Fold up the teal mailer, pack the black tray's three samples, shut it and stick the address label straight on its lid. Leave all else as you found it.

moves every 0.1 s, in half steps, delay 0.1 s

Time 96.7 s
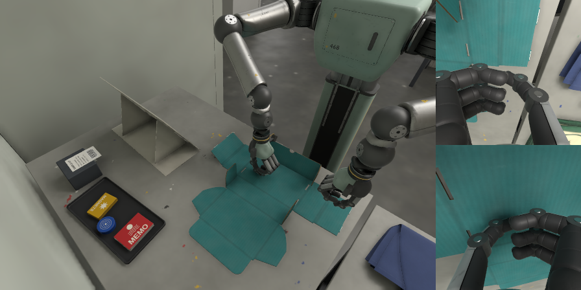C545 R538690404505597477575481437000t500502641i523511608m500512609r477511608e507584479 L590666352496600503576505435000t500500645i523489608m500489608r477489608e661571357

Rt500466513 L561540489496500494500
L538556494
L514562497
L502564498
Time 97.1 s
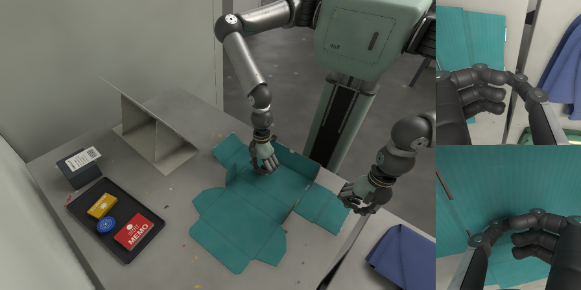C545 R538690404505597477575481437000t500502642i523511608m500512609r477511608e507584479 L605674350500600501575501434000t500500645i523489608m500489608r477489608e671573356

L500564500
Rt500465512 L498554500
L496544502e486514499
L492528506e486508499
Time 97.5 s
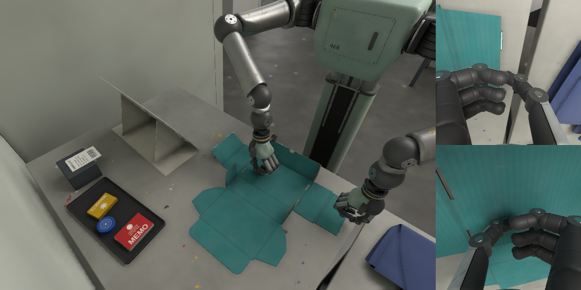C545 R538690404505597477575481437000t500503642i523511608m500512609r477511608e507584479 L605688350500600501575500434000t500500645i523489608m500489608r477489608e668580355

L485514511
L479504515t500501500
L479504517
L485504513
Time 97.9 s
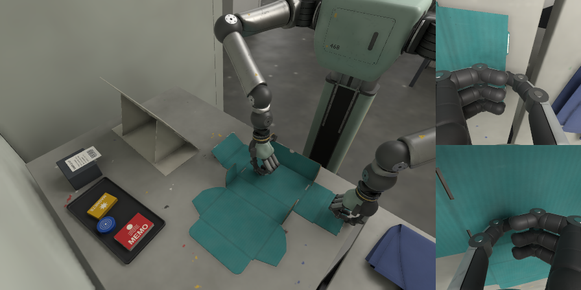C545 R538690404505597477575481437000t500503642i523511608m500512609r477511608e507584479 L603691352500600500576500434000t500500645i523489608m500489608r477489608e665581356

Rt500465512 L490504507t500497499
L492502506
L494500506
Lt500494498
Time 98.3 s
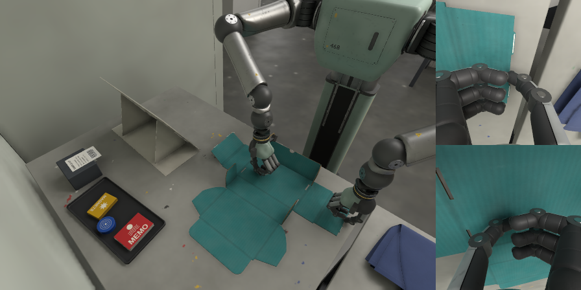C545 R538690404505597477575481437000t500502642i523511608m500512609r477511608e507584479 L602690353500600500576500435000t500505647i523489608m500489608r477489608e664581356

Rt500466511
Lt500492497
Rt500467511 Lt500491497
Lt500490496
L494498506t500489496
L494492506t500489495
L494486506t500488494
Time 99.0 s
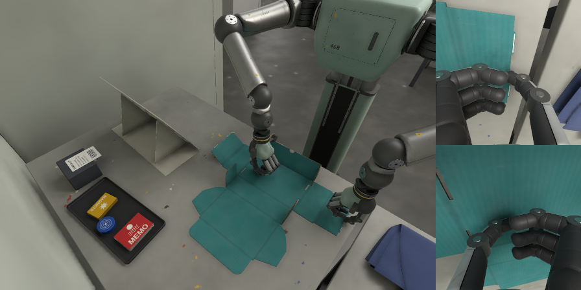C545 R538691404505597477575481437000t500502641i523511608m500512609r477511608e507584479 L602690353500600500576500435000t500504647i523489608m500489608r477489608e664581356

L492480506
Rt500468513 L492476508
L489476509500500500500t500488493
L485476511496500496500t500487493
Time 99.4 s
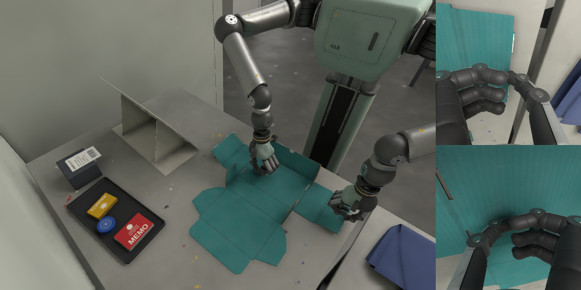C545 R538691404505597477575481437000t500502641i523511608m500512609r477511608e507584479 L602686353500600500576500435000t500503647i523489608m500489608r477489608e665579356

L483478515494502492500t500487492
L479478517491502489500t500487492
L477478521489500487500t500486492
L475478523489500487500t500486492e433468516
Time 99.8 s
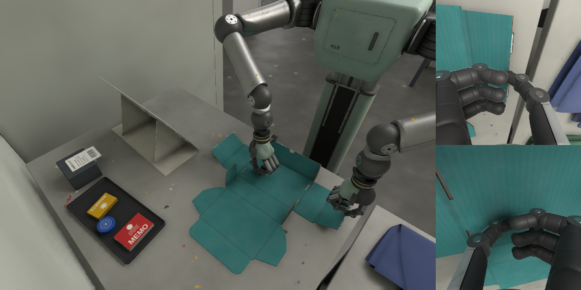C545 R538690404505597477575481437000t500502641i523511608m500512609r477511608e507584479 L600681354506600494575492435000t500502646i523489608m500489608r477489608e660576356

L473482525489502485500e425460522
L470484528489502485500t500486491e416464529
L468486530489500485500t500485491e418468534
Rt500468513 L468492530493500488500e430484530
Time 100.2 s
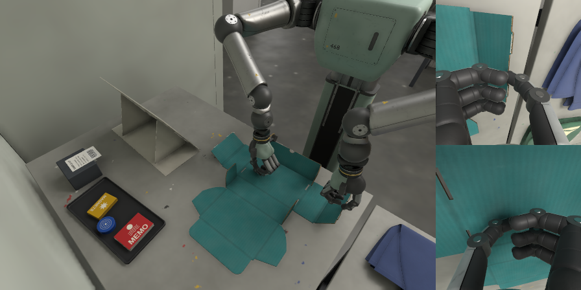C545 R538690404505597477575481437000t500502641i523511608m500512609r477511608e507584479 L597676357517597484574477436000t500502646i523489608m500489608r477489608e645569361

L470498528496500492500e446484527
L473504527e457490524
L479506523e469492518
hold
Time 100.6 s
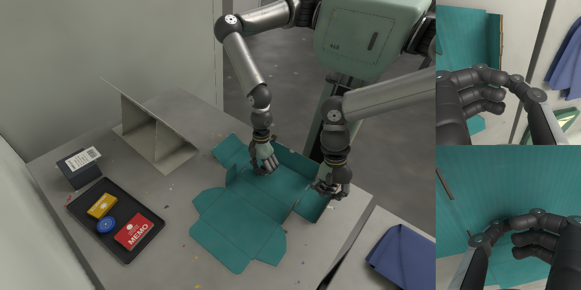C545 R538691404505597477575481437000t500503641i523511608m500512609r477511608e507584479 L590673362523595480572469438000t500490638i523489608m500489608r477489608e632564367

L498504504t500503503
Rt500465513 Lt500509506
Lt500511507
Rt500465513 Lt500510506
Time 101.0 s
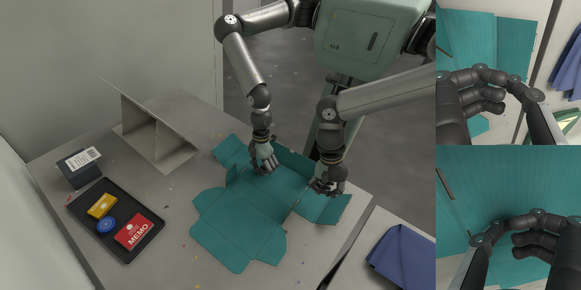C545 R538690404505597477575481437000t500504642i523511608m500512609r477511608e507584479 L589674364523595480572469438000t500490639i523489608m500489608r477489608e630564368

hold
Rt500464512 L509496488504500506500
L526490471513500517500
L538482462521500523500
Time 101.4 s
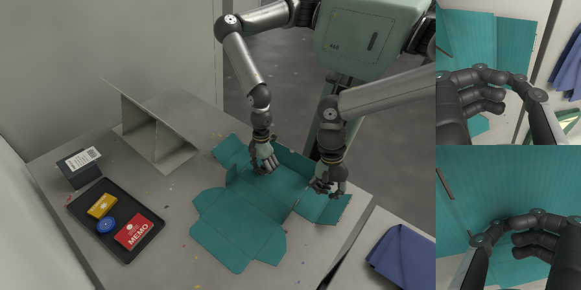C545 R538690404506597477575480437000t500503642i523511608m500512609r477511608e507584479 L590674364522596481573471437000t500499645i523489608m500489608r477489608e633563367

L542478462525500525500
L538476466525500527500
L530476472523502527500
Rt500466512 L519480479519500521500
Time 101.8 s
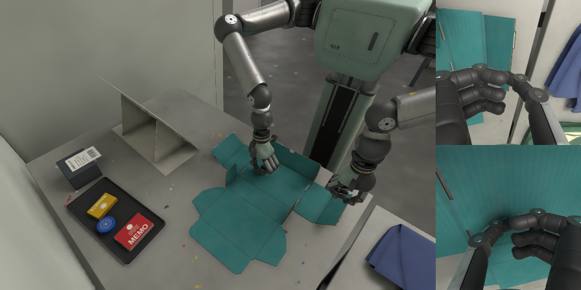C545 R538690404505597477575481437000t500502642i523511608m500512609r477511608e507584479 L598669356503600498576496435000t500499645i523489608m500489608r477489608e660562358

L509490488
L498498496502500502500
hold
L498502500
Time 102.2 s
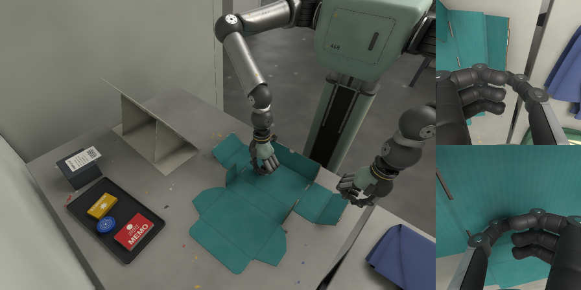C545 R538690404505597477575481437000t500502642i523511608m500512609r477511608e507584479 L601666354493600506575509435000t500499645i523489608m500489608r477489608e672563357

R500524506 L498502500500500502500
R502498504 L498500502502500506500
R506474500502502502500t500468511 L496498504503500510500
R508456496t500471508 L498496506503498512500
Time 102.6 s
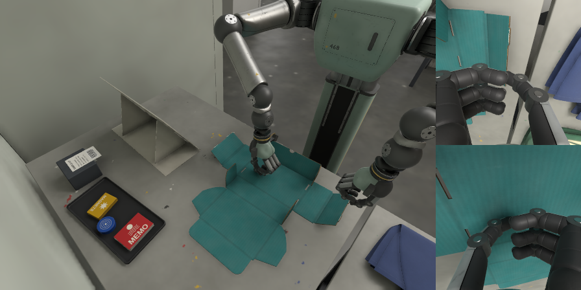C545 R539689403506597477575481437000t500497646i523511608m500512609r477511608e508583479 L601667354491599506575511435000t500499645i523489608m500489608r477489608e673564357

R519444487498502500500t500480503 L497496510503498512500
R534436472496502496500t500511497e511468483 L500496508503500512500
R540438464496500494500t500526493e515470477 L500496506503500512500
R542440460494500496500t500527493e517474475 L498498506503500512500
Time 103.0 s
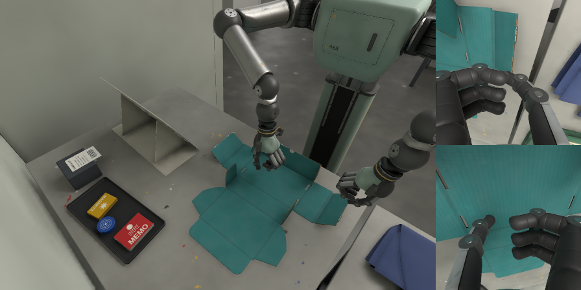C545 R543678400506597476574480436024t500471653i523511608m500512609r477511608e508577477 L599666355482598509574520436000t500499645i523489608m500489608r477489608e680565357

R532456472496500496500t500517495 L498500504503500510500
R513478489t500511496
Rt500506497 L500500504
hold
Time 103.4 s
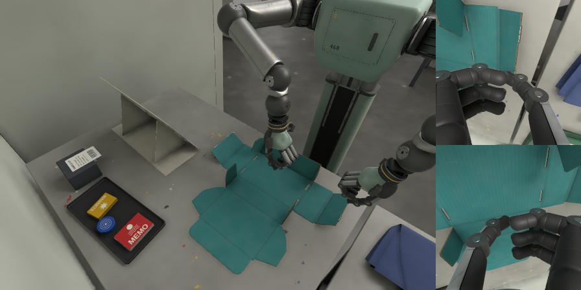C545 R549668393509596474573476436000t500496647i523511608m500512609r477511608e511573474 L599666355475596511572526436000t500499645i523489608m500489608r477489608e685567358

hold
R502500502
hold
R504500504 L504500506
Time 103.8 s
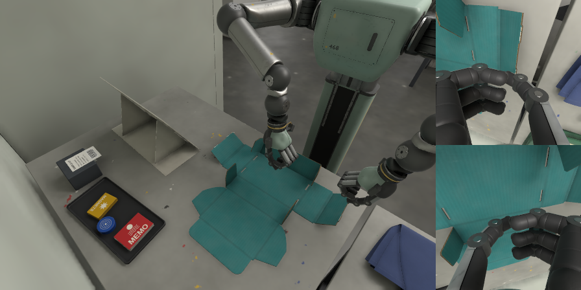C545 R549668393509596474573476436000t500499645i523511608m500512609r477511608e511573474 L599666355475596511572526436000t500499645i523489608m500489608r477489608e685567358

R502500506
hold
R500498504
L500498502
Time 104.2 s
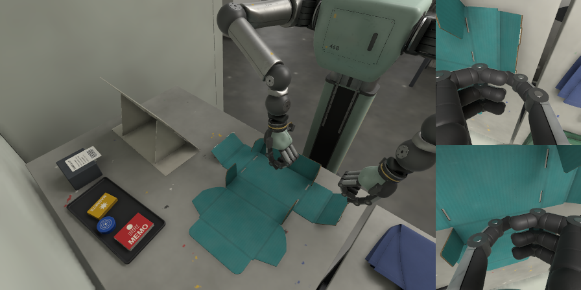C545 R549668394509596474573476436000t500500645i523511608m500512609r477511608e511573474 L599666356475596511572526436000t500499645i523489608m500489608r477489608e685567358

hold
Lt500508503i500497508m500498508r500497508
Lt500530508i500484527m500485527r500484527
Lt500554506i500458538m500459538r500458538
Lt500566499i500442530m500443530r500442530
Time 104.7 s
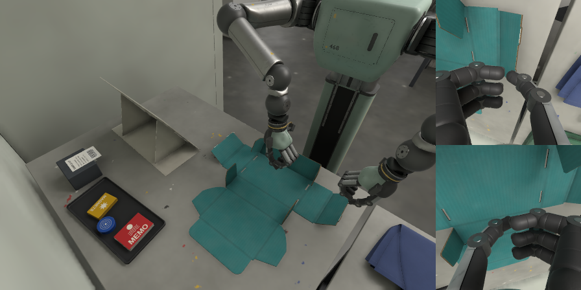C545 R550668394509596474573476436000t500500645i523511608m500512609r477511608e511573474 L599666355475596511572526436012t500512650i523482625m500482625r477482625e685567358

Lt500553494i500455514m500455514r500455514
Lt500535491
Lt500518494i500490498m500489498r500490498
Li500494499r500494499
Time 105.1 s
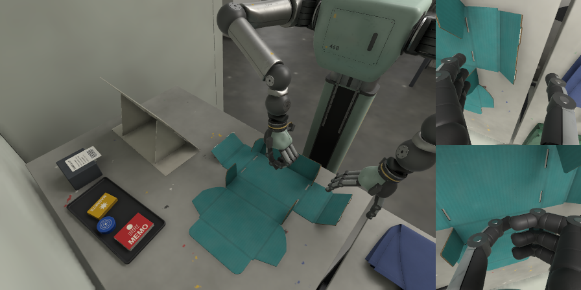C545 R549668394509596474573476436000t500500645i523511608m500512609r477511608e511573474 L599666355475596511572526436121t500570647i523432648m500431648r477432648e685567358

hold
Rt500493503i500502508m500502508r500502508
Rt500471508i500515527m500515527r500515527
Rt500447506i500541538m500541538r500541538
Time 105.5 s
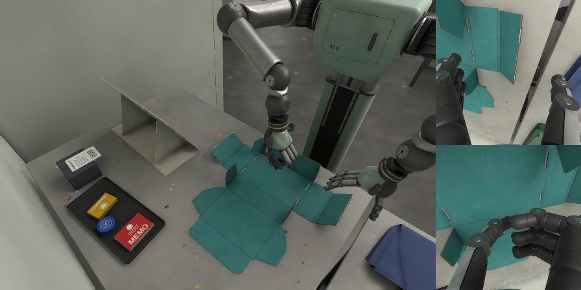C545 R550668394509596474573476436000t500497646i523512612m500513613r477512612e511573474 L599666355475596511572526436126t500576645i523426647m500426647r477426647e685567358

Rt500436499i500557529m500557529r500557529
Rt500449495i500546514m500545514r500546514
Rt500464492m500524501
Ri500510499m500511498r500511499
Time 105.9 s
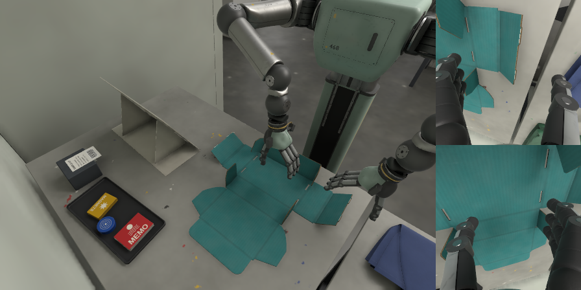C545 R550668394509596474573476436112t500438650i523567648m500567648r477567648e511573474 L599666355475596511572526436126t500576645i523426647m500426647r477426647e685567358

Rt500491496i500505499r500505499
Rt500498498i500501499m500501499r500501499 Lt500498500i500501500m500501500r500501500
R500500502t500503499i500496500m500495500r500495500 L500498502502500502500t500495500i500504500m500504500r500505500
R500502502t500507500i500492500m500491500r500492500 L502500502504500504500t500492500i500508500m500508500r500508500
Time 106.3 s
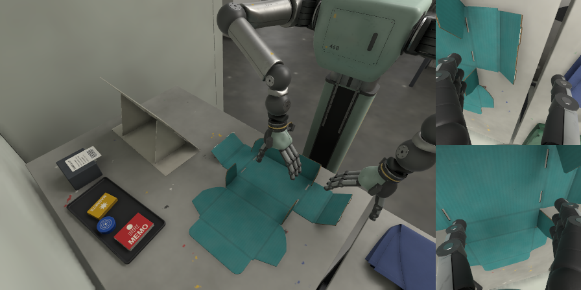C545 R550668394509596474573476436126t500426645i523572647m500572647r477572647e511573474 L599666355475596511572526436126t500575645i523427647m500427647r477427647e685567358

R500504504t500509500i500490500m500490500r500490500 L502500502504498506500t500490500i500510500m500510500r500510500
R500504504t500511500i500489500m500489500r500490500 L502500502504498506500t500490499i500511499m500511499r500510499
R500504504t500509499i500489499m500489499r500490499 L502500502504500506500t500491499i500511499m500511499r500510499
R500504502t500508499i500489499m500489499r500490499 L502500500504500504500t500493500i500511500m500511500r500511500
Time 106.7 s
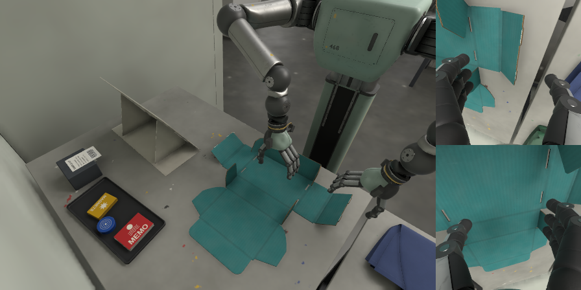C545 R549669394509596474573476436106t500436646i523560647m500560647r477560647e511573474 L599667355471595514572531438107t500564645i523439647m500439647r477439647e688569358

R500504502t500506500i500489500m500489500r500490500 L502500500504500504500t500494500i500510500m500510500r500511500
R500504504t500506500i500489500m500489500r500489500 L502500502506500506500t500494500i500511500m500511500r500512500
R500504504t500507499i500489500m500488500r500489500 L502500502506500506500t500493500i500512500m500512500r500512500
R500504504t500509500i500488500m500488500r500488500 L502500502504500504500t500492499i500512500m500512500r500512500
